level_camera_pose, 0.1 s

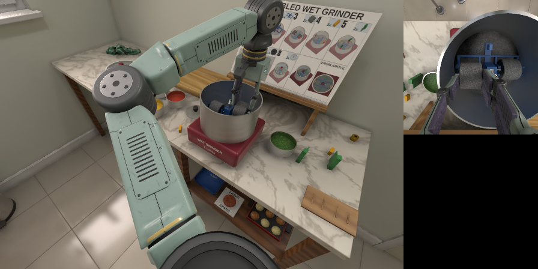R 142 352 485, 0 100 0, -79 0 62, 45. Base. Camera 1348, 0 73 69, 100 0 0
R536588371500600500421500562045 B500500500

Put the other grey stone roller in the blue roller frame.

R536590371500600500421500562035
